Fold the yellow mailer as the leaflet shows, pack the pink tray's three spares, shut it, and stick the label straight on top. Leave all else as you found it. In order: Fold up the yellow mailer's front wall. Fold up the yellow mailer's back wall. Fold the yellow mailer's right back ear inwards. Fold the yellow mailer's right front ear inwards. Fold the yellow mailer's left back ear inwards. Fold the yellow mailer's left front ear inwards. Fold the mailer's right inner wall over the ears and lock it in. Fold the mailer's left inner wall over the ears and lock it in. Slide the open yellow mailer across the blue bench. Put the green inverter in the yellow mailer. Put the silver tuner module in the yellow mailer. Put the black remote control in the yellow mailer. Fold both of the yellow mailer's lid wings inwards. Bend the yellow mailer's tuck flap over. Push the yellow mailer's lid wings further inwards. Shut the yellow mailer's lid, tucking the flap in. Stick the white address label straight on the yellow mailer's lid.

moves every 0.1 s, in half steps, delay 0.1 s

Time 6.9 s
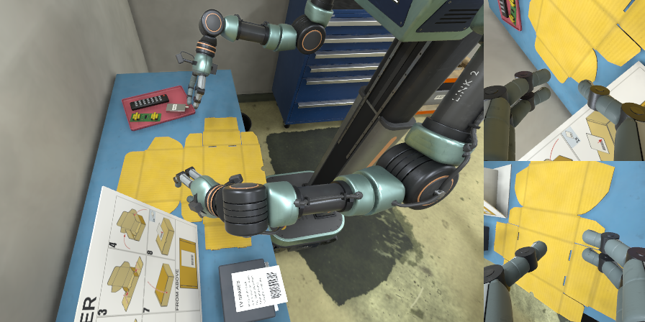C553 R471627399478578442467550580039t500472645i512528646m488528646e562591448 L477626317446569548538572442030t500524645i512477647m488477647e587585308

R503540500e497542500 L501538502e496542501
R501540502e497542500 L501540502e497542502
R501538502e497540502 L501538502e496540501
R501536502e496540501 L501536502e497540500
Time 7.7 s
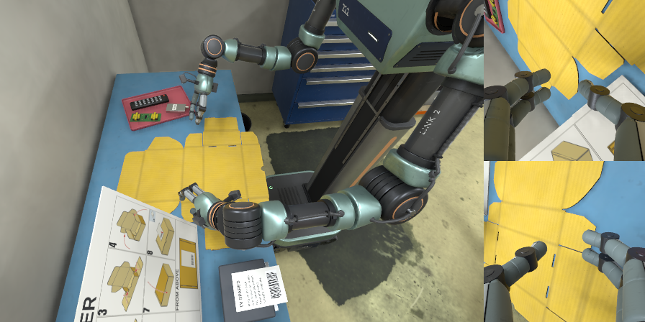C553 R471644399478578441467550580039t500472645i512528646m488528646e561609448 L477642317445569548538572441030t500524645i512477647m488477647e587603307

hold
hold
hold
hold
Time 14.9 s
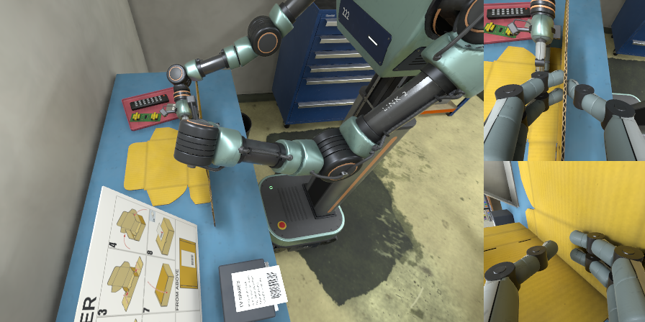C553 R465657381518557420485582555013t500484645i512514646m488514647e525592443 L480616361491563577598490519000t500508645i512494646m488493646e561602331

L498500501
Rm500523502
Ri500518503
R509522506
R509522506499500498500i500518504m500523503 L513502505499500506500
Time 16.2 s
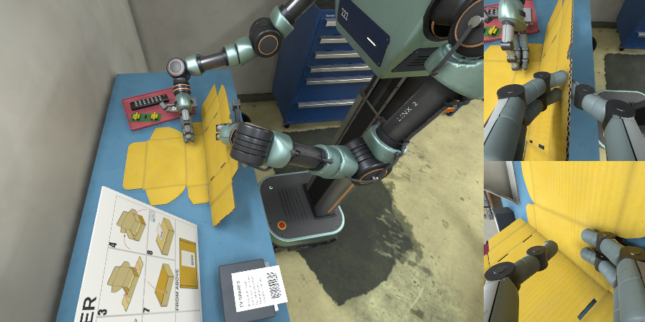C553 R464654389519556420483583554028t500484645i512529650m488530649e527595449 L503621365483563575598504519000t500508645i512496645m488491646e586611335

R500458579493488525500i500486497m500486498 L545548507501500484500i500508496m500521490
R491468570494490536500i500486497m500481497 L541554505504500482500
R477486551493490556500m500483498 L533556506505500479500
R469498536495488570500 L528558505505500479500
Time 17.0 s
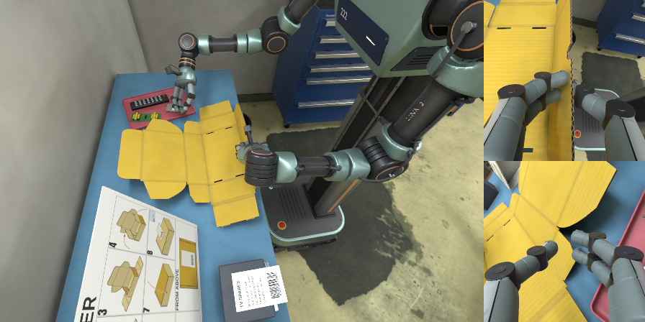C553 R455646414492556418421546539014t500484645i512516647m488516647e538601467 L517644369497563578596481519000t500509645i512497645m488490646e597612338

R473522510504474571500 L503538500502500489500
R473522507505472570500 L500520500501500494500
R473524504507472571500 Lt500476486i500507497
R478516501505478555500 Lt500477487i500512494m500519492
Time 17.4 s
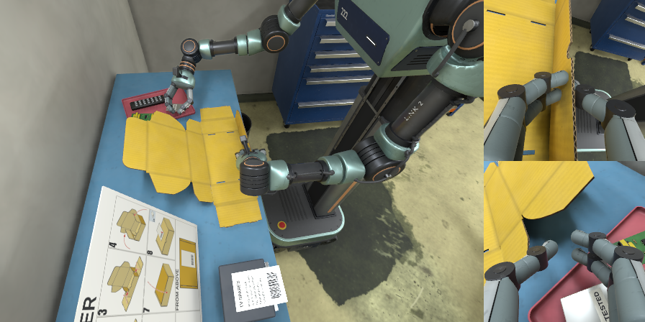C553 R448651417479551416403497522014t500484645i512516647m488516647e537600468 L518651369502561579595474518000t500509645i512497644m488491646e594612337

R490508500
R497500500502498506500
L504512499
hold
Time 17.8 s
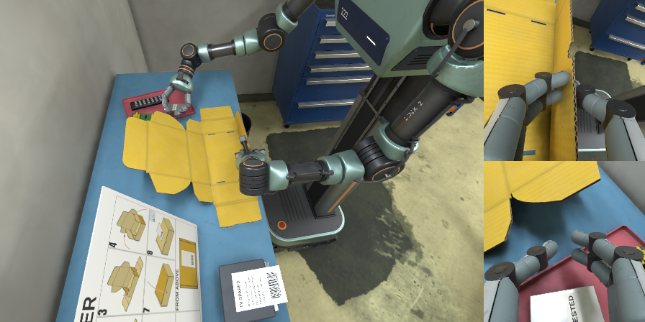C553 R445653417475548416405473512014t500484645i512516647m488516647e535599467 L517651369502561579595474518000t500509646i512498644m488491646e594612337

hold
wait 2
R500498497
hold
hold
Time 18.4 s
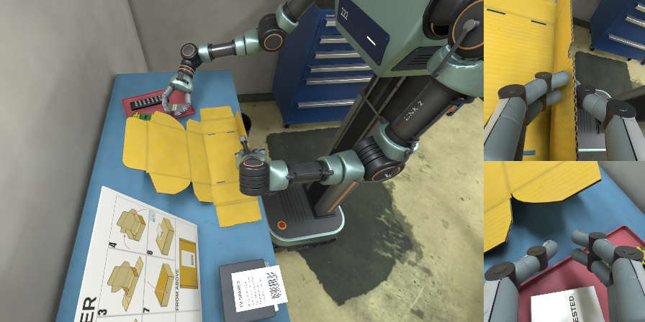C553 R445653417475548416405473512014t500484645i512516647m488516647e535599467 L518651369502561579595474518000t500510646i512498644m488491646e594612337

hold
R494502470499490506500t500491500i500508500m500508499 L503514500498498497500
R487502440497478510500t500487500i500512500m500512499 L503516500498496497500
R493490431497476510500 L500518500500496497500
R503478439500476510500i500507500 L500520500500496497500
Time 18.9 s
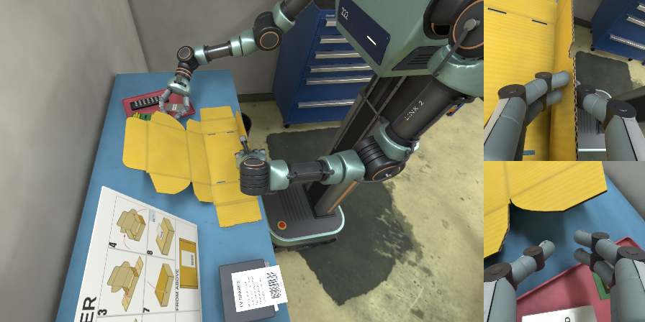C553 R444654410480546413405469505026t500478645i512521647m488521646e528595462 L517652369501561579595474519000t500510646i512498644m488492646e594612337

R518466450501472509500
R530454459500468507500
R540454467500462507500i500501500
R547458469500454507500
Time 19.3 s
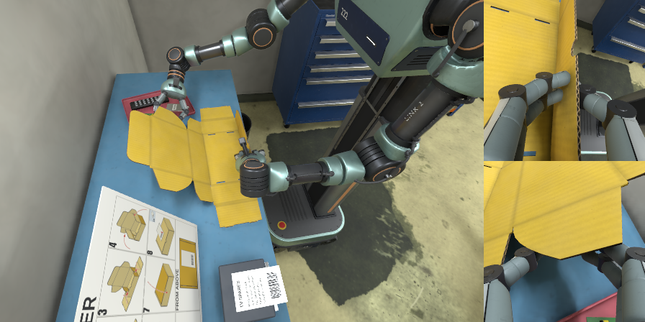C553 R447647399496545411408463486039t500471645i512527647m488527646e524592456 L517653369500561579594473520000t500510646i512499643m488492646e595612337

R554470469502450506500
R560482470505450504500
R567492474508456501500t500499501
R569498480508462504500 L506512501498500501500
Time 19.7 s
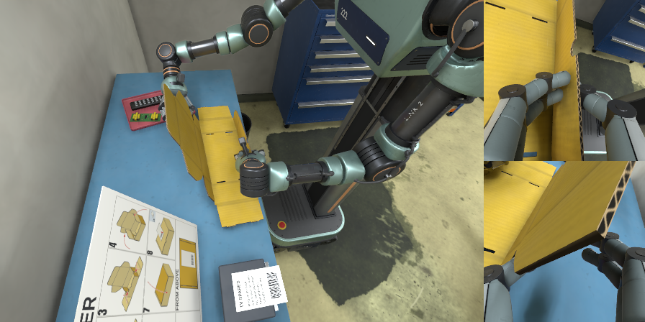C553 R459641393525547416421459454039t500471645i512528647m488527646e519587451 L517653369500561579594473520000t500510646i512499643m488492646e595612337

R565502491503472515500 L512512504493500522500
R555502498495478528500 L521512505489500543500
R556506502492482533500 L523512505487498554500
R553510506490484534500 L522512504487498558500
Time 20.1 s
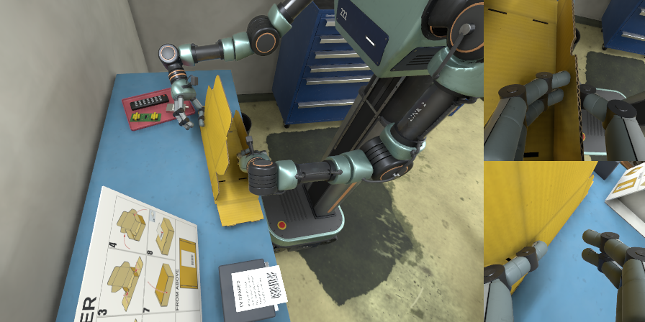C553 R472641390538553425440452436038t500472646i512528647m488527646e527594448 L518653369490563577597490521000t500510646i512499643m488493645e603612339

R553516506490486534500t500497500 L520510503487500558500
R547520508492488533500 L517508503488500553500
R529514506495494521500t500496500 L508506501492500533500
hold
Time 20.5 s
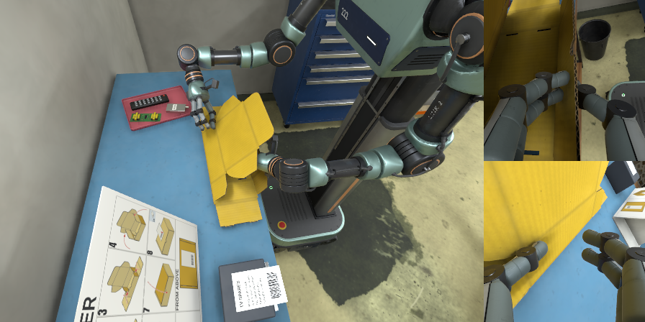C553 R483644391532558425463435434038t500472645i512528647m488527646e542604450 L522654370464559572593532520000t500510646i512498644m488493645e621609342

L496500501500498503500
R500502500499500498500t500496501
hold
Rt500495501
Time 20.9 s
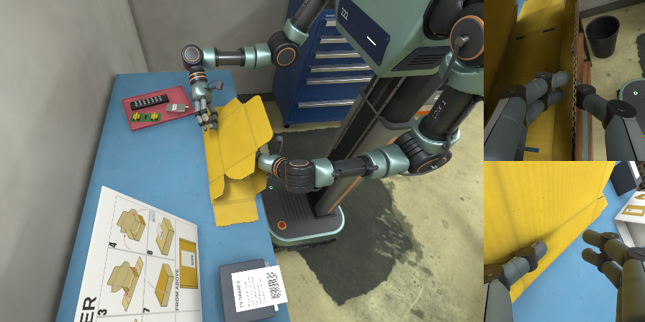C553 R484644392531558425465434434038t500472645i512528647m488527646e544605450 L523655370460558571590538520000t500510646i512498644m488493646e623608343

R497500500500502497500 L498500501500500497500
R477490495504508482500 L493498500504500482500
R450482492508516467500 L486498498507500465500
R434486493511524463500 L483498497508500460500
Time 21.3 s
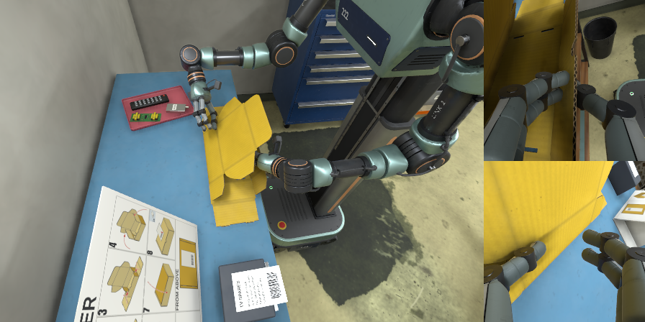C553 R482643391533557425460437434041t500470646i512528647m488527646e541603449 L522654370464559572593532520000t500510646i512498644m488493646e621609342

R431494500509530464500 L483500497507500455500
R435504509505534469500t500499501 L483502497509498454500
R441514517504536475500 L486504498507498455500
R450522530503536483500t500501500 L487506499507500455500
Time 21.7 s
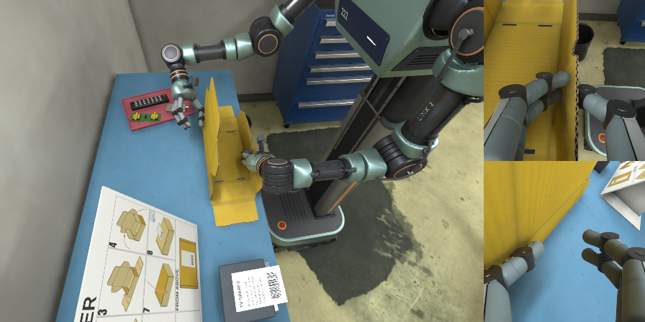C553 R468642391532553421432455442043t500468646i512528647m488527646e526593449 L519653369483563576598501521000t500510646i512499643m488492646e607612339

R459528542500532490500t500502500 L489506498507500455500
R469532549500528493500t500503499 L494506499504500470500
R480534551501524494500 Lm500520491
R494538551503520493500
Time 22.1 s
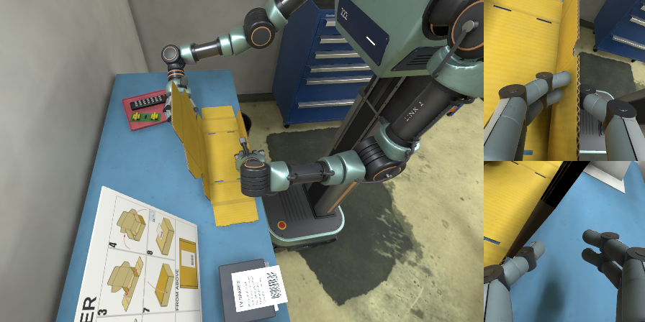C553 R458648399518551416416463460041t500469646i512528647m488527646e522590455 L517653369500561579594474520000t500510646i512499643m488492646e595612337

R504538547504516495500 L506508501
R504524529503510498500
R503506510
R500498500500500500500
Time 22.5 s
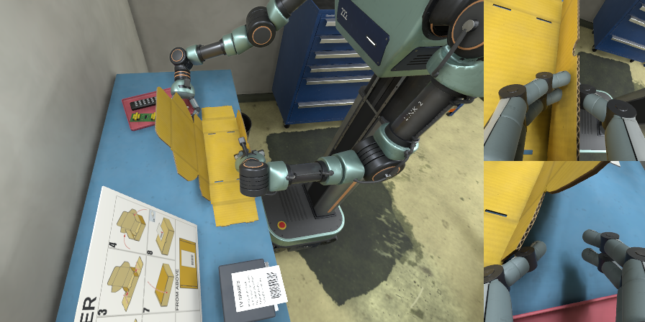C553 R457656409509552415410468470040t500471646i512528647m488527646e523592460 L517653369500562579594474520000t500510646i512499643m488491646e594612337

R502498499
hold
hold
hold
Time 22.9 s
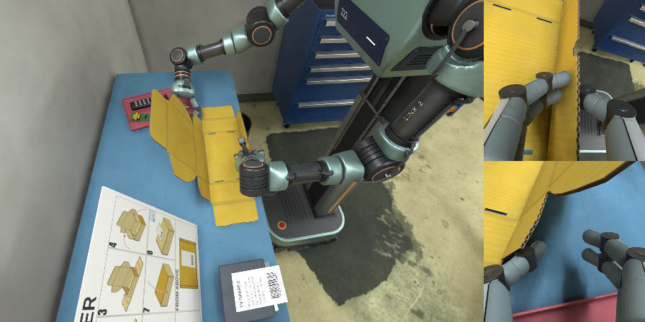C553 R457656409509552415410468470040t500471646i512528647m488527646e523591460 L517653369500562579594474520000t500510646i512499643m488491646e594612337

R527494503498504480500
R549490507495508459500
R554490501498516452500
R552490490503524449500
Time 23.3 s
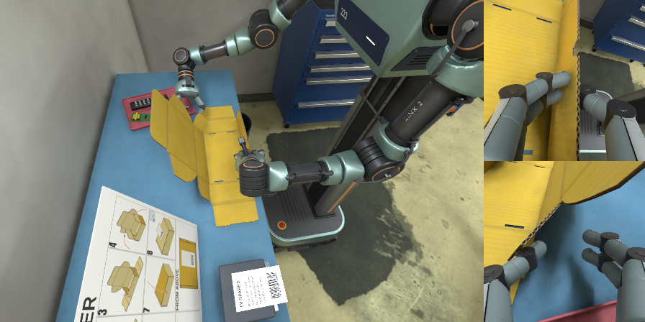C553 R463655410515548413404486475039t500471645i512528647m488527646e526594461 L517653369500562579594473520000t500510646i512499643m488492646e594612337

R539496482507530444500
R528500477507530444500
R522498465501516470500
R519496454493500500500
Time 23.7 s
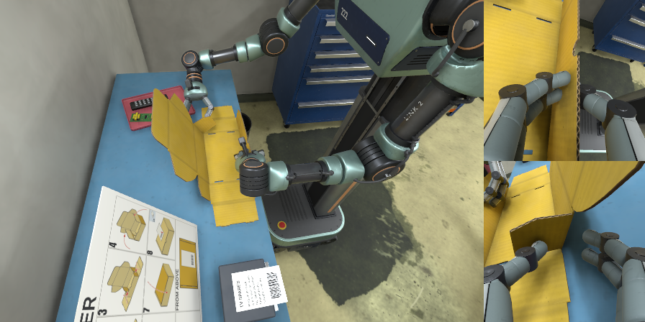C553 R471654405515545412403524495038t500472645i512528647m488527646e536601462 L517653369500562579594474520000t500510646i512499643m488491646e594612337

R514494454485484528500t500498501
R507492461480472548500
R503492466479468557500
R502494472479470557500t500499500
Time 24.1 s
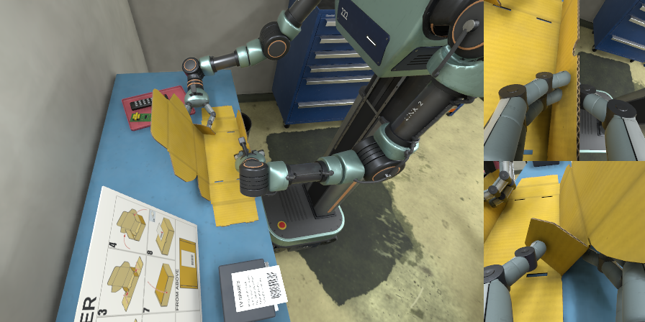C553 R473653396518538409402498480041t500470646i512529647m488527646e537601457 L517653369500562579594474520000t500510646i512499643m488491646e594612337

R503494476477470558500i500499500
R504494478474470560500 Lt500476487m500521490
R503494480474472560500t500501499
R504494485477476553500t500502499
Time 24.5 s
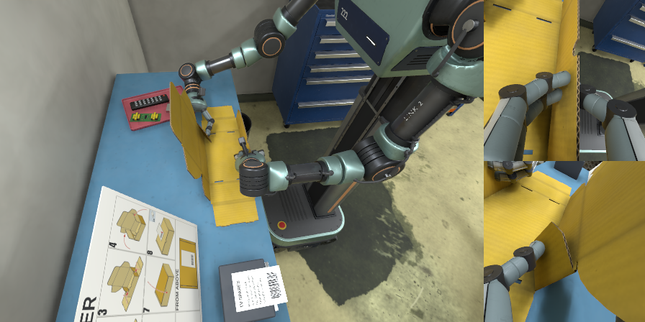C553 R474652391523531408420452464042t500469646i512528647m488527646e531598453 L517653369500562579594474520000t500510646i512499643m488492646e594612337

R503496490486486532500
R502498496496496512500
Rt500502500
R503498500502502496500i500499499
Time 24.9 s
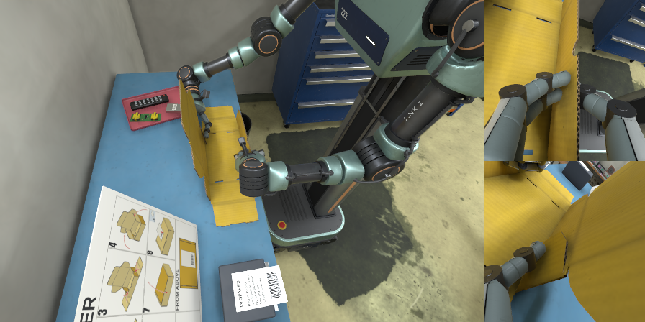C553 R474651389525529408435434462041t500470645i512528647m488527646e528595452 L517653369500561579594473520000t500510646i512499643m488492646e594612337

R500500507514514471500t500502500
R497502517525526445500
R497504524528532433500
R498504528531536429500
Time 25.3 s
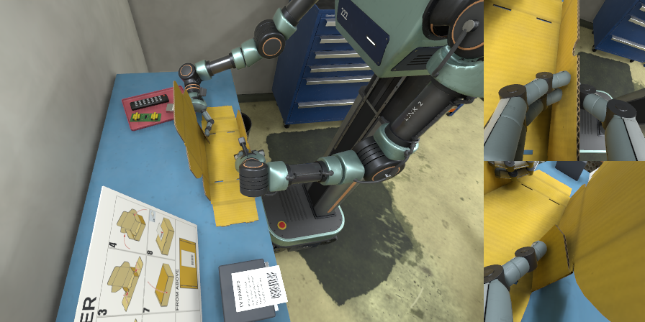C553 R473652391522533408415460465039t500471645i512527646m488527646e532598453 L517653369500561579594474520000t500510646i512499643m488492646e594612337

R499506533529538430500i500501501
R499506540526540430500
R495506558524538434500
R492506572521534441500t500499500
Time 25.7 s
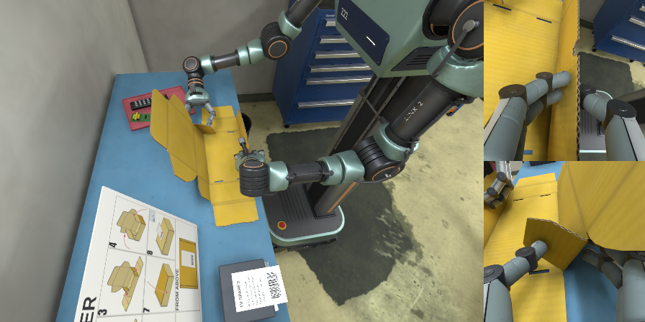C553 R473653400516542410402515490039t500472645i512528647m488527646e538602458 L517653369500561579594474520000t500510646i512499643m488492646e594612337

R507498559514514475500
R529488531506492513500
R540482518505482528500
R543480519504480534500
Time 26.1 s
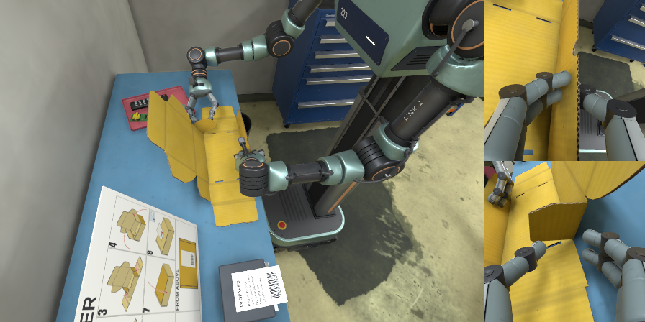C553 R476653411515548414403526498040t500471645i512528647m488527646e543604466 L517653369500562579594473520000t500510646i512499643m488492646e594612337

R547474518503480532500
R554466521502482530500
R564450521501486522500
R566438517501492512500 Li500509496m500521489
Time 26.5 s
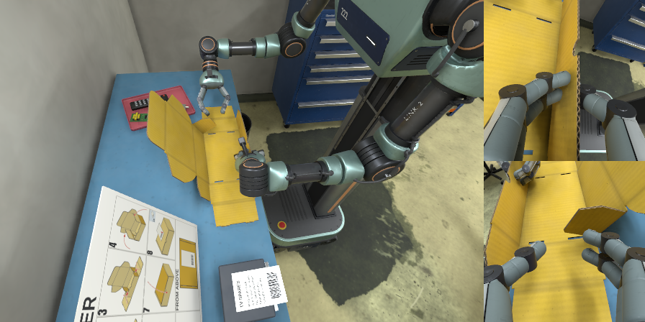C553 R487646415514555418401503485040t500471645i512528647m488527646e555607473 L517653369500561579594473520000t500510646i512499643m488492646e594612337

R544456510
hold
R500498497
hold
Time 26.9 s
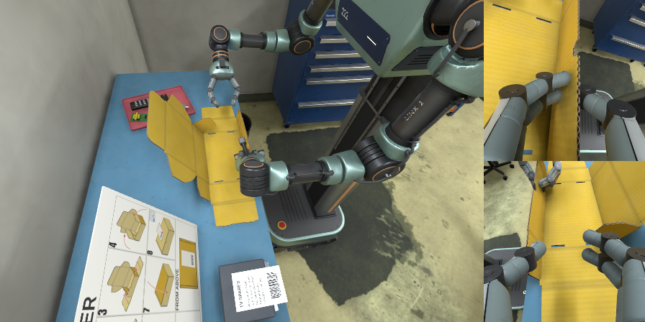C553 R495639417514556418401500483040t500471645i512528647m488527646e564607480 L517653369500562579594474520000t500510646i512499643m488491646e594612337

hold
R539500507500500497500
R576502514499502496500
R593502517498504494500
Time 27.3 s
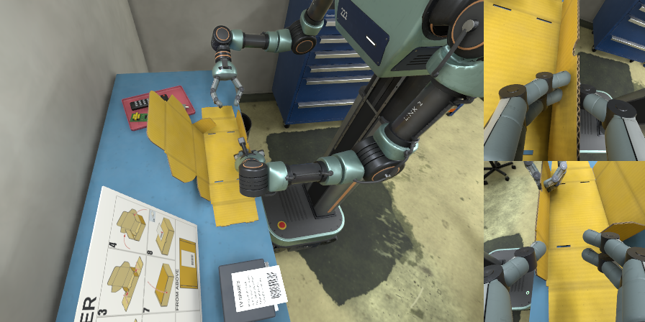C553 R500640417515556418401502483040t500471645i512528647m488527646e567607481 L516653369501561579594473520000t500510646i512499643m488492646e594612337

R590504517500502493500
R575518513501502494500
R561538510499502496500
R533562508
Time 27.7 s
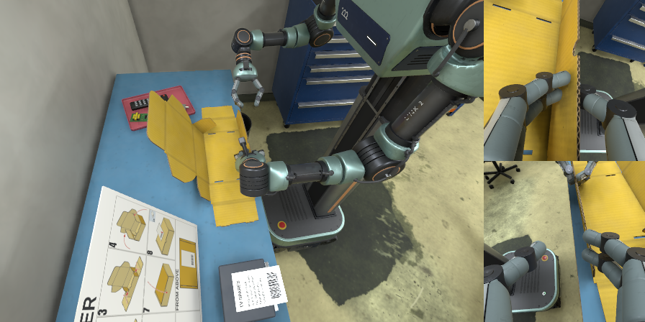C553 R518643421515555418401505485040t500471645i512528647m488527646e584604490 L517653369500561579594474520000t500510646i512499643m488491646e594612337

R505574504
R472548495
R447514488
R438496475
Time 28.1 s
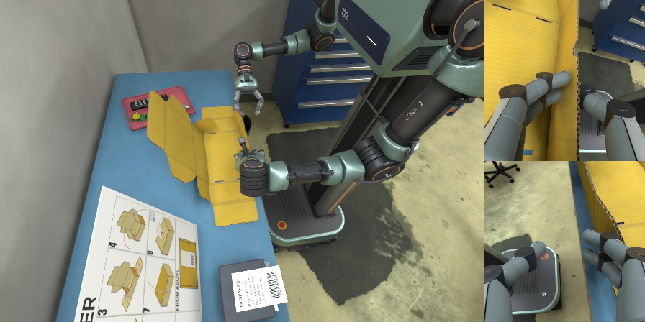C553 R517654421515554417401506485039t500471645i512527647m488527646e585606486 L517653369500562579594474520000t500510646i512499643m488491646e594612337

R448492461
R467492447
R486494436i500502500
R510498434i500503500
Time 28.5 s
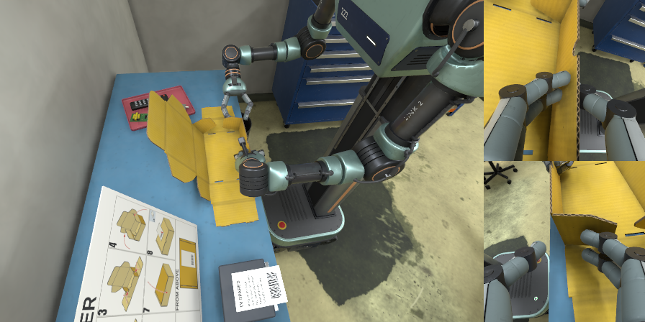C553 R507653412516554417401506485039t500471645i512526646m488527646e575610476 L517653369500561579594473520000t500510646i512499643m488491646e594612337

R529500440
R544502451i500502500
R551504461
R534504478
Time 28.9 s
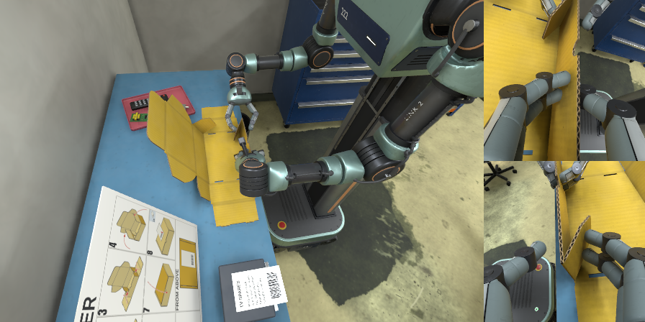C553 R513654399515555418401506486041t500471645i512530646m488528646e580612464 L517653369500561579594473520000t500510646i512499643m488491646e594612337

R513500494i500499500
Rm500498500
R498500504m500497500
R473496524i500498500m500496500
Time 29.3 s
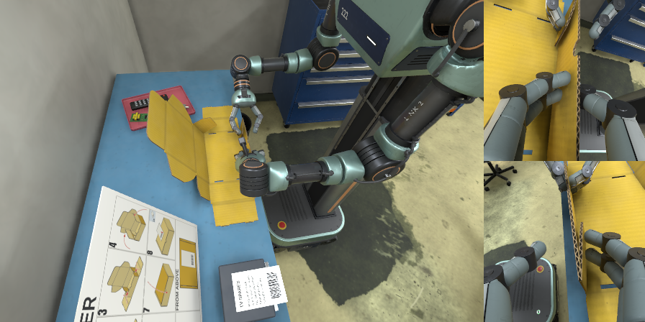C553 R516654398515555418401506486042t500471645i512529646m488531646e584612461 L517653369501561579594473520000t500510646i512499643m488492646e594612337

R449490546i500499500
R449490566
R463496573m500500501
R485498548m500501500
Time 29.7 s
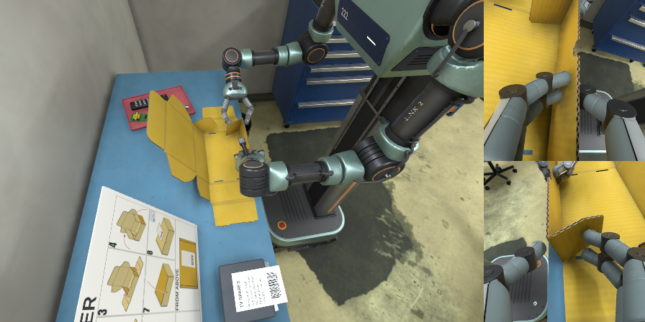C553 R507653409516555418401506485040t500471645i512528647m488527646e576611469 L517653369501561579594473520000t500510646i512499643m488492646e594612337

R498498514
hold
hold
hold
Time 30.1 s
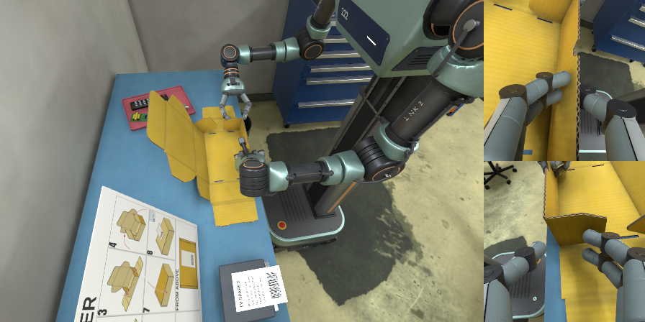C553 R506653413516554418401506485040t500471645i512528647m488528647e574610475 L517653369500561579594473520000t500510646i512499643m488492646e594612337

hold
R505460507501500502500t500502500i500498500m500498500
R512424506502498506500t500505500i500495500m500495500
R532428487507496524500
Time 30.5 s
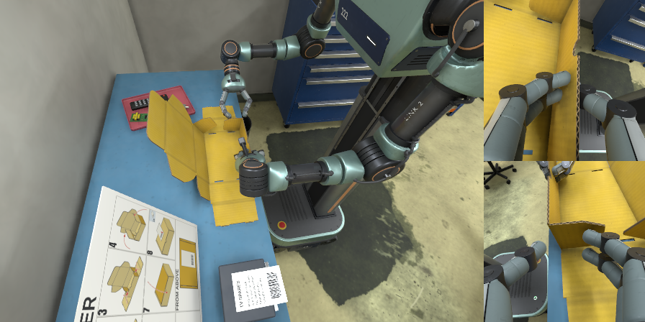C553 R506647414515555418401505485039t500471645i512528646m488527647e575609477 L517653369501561579594473520000t500510646i512499643m488492646e594612337

R548450461511496539500t500505500i500495500m500495500 Lt500477488m500522489
R545472436509498533500t500502500i500499500m500499500
R531496419506498518500t500509497i500493498m500493498
R518522416503498508500t500503499i500498499m500498499
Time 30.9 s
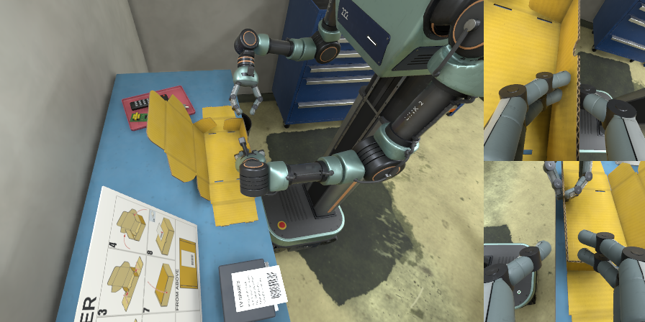C553 R514638404503563422403484483029t500477645i512523646m488523646e587610471 L517653369500562579594474520000t500510646i512499643m488491646e594612337

R509538430t500510497i500492498m500492498
R504530458t500500501i500500501m500500501
Rt500506499i500495499m500495499
Rt500494502i500503501m500504501
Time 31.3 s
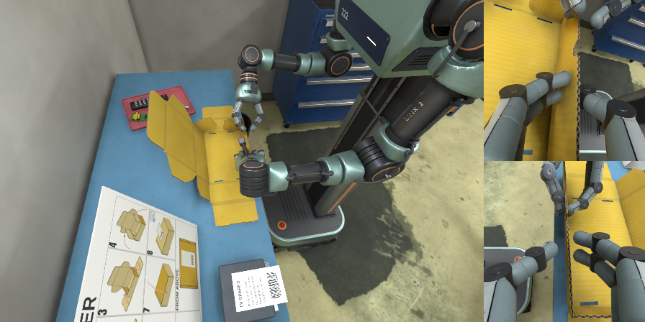C553 R516644391503564423403483482017t500483644i512518645m488518645e593610448 L517653369500561579594473520000t500510646i512499643m488492646e594612337

Ri500503501m500503501
hold
Rt500497501
R499504498t500504500i500496500m500496500
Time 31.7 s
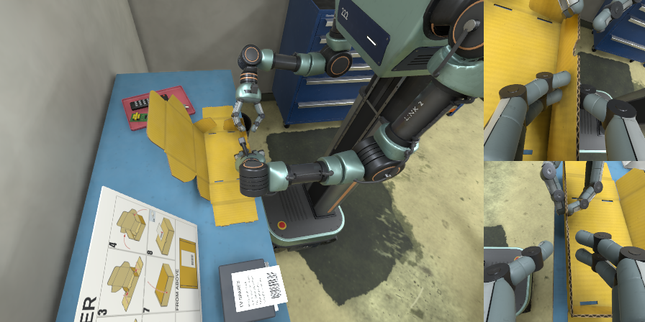C553 R516644391503564423403483482024t500479645i512520646m488520646e593610448 L517653369500561579594473520000t500510646i512499643m488492646e594612337

R498516497t500504500
R497522495t500504500m500495500
R497524495t500504500i500496500m500496500
R499518496t500504500i500496500m500496500
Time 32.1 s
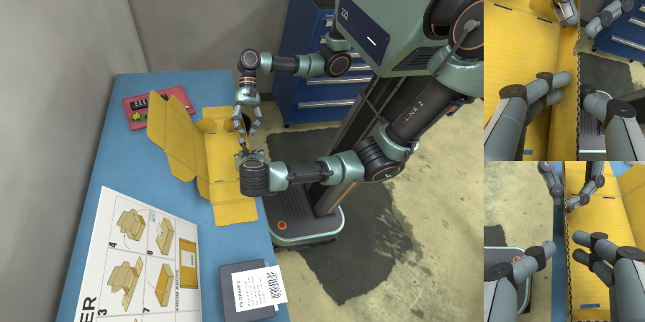C553 R515648390503564423403483482017t500482645i512517646m488516646e592610448 L517653369500561579594473520000t500510646i512499643m488492646e594612337

R499508498t500504500i500496500m500495500
R500502500501500494500t500504500i500496500m500495500
R497498500504500482500t500504500i500496500m500495500 L503506500500502497500
R494498499506500474500t500504500i500496500m500495500 L501504502
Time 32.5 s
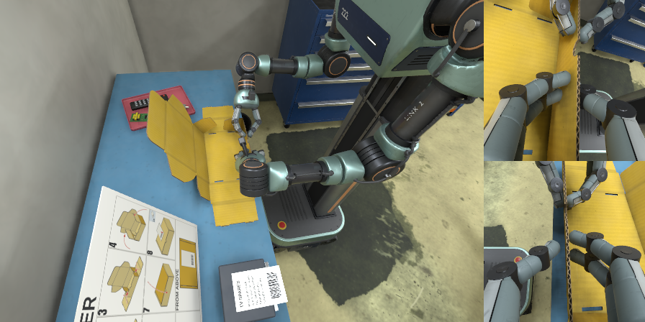C553 R515650390505564423403486482008t500487645i512512646m488512647e591611448 L517653369501561579594473520000t500510646i512499643m488492646e594612337

R493498500506500471500t500504500i500496500m500501500 L501502502499502498500
R494498499505500469500t500504500i500496500 L501502502499504498500
R496498501505500469500t500504500i500496500 L500500503499504498500
R494498499506500471500t500499500i500495500 L500500507
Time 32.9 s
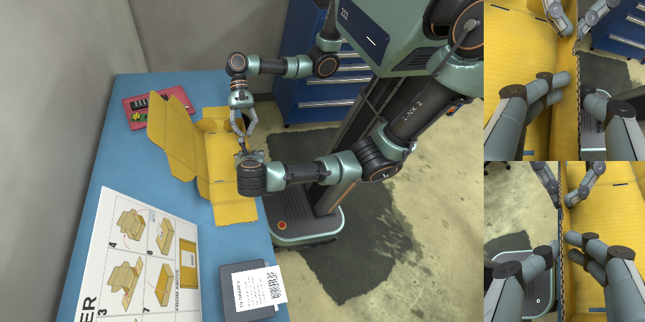C553 R514650390520564426402509482002t500491646i512508646m488511647e582612447 L517653369503561579595473517000t500510646i512499644m488492646e593612337

R494498499506500471500t500508496i500495497m500492497 L501500519499498498500
R494498509504500478500t500516491i500490494m500485494 L503500528500496500500
R494498526503496490500t500523486i500487492m500481491 L503500532500494500500
R497498537500492497500t500522487i500488494m500481492 L504500534499494498500
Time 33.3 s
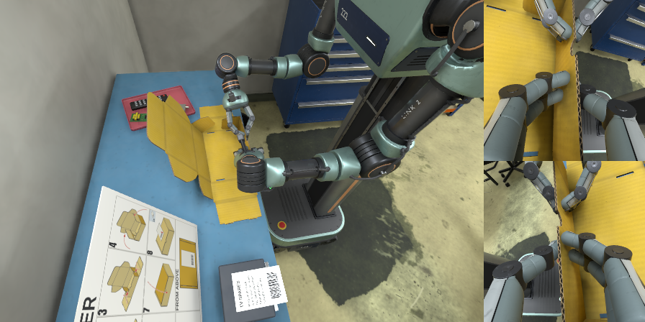C553 R512650391532562428406528482000t500492645i512504645m488511646e573612448 L516653372502561579594473519000t500510646i512498644m488493645e593612340

R496498540500492500500t500521488i500489495 L504500529499494498500
R498498531500494500500 L502500520500496500500
R498500518m500481491
Ri500488494
